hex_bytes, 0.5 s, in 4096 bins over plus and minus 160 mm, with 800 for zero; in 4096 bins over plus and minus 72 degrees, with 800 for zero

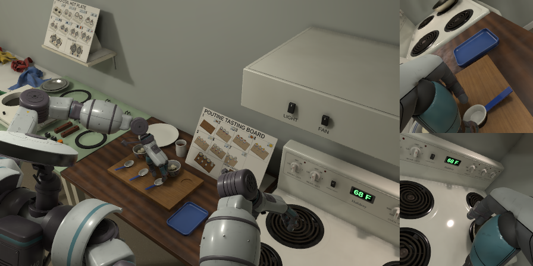R 200 921 784, 0 100 -1, 97 0 25, 119, tips 21 -14 152, 30 130 154, 6 130 155. L -201 1182 1315, 1 100 0, -79 0 62, 22, tips 22 -30 153, 22 -88 155, 8 -55 79. Camera 1248, 0 58 81, 100 1 0

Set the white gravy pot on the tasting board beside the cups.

7FF8008008008008000008008008008008008008008008007FC7FA4B980580C801C4F7FF8358008017E77FF800814895
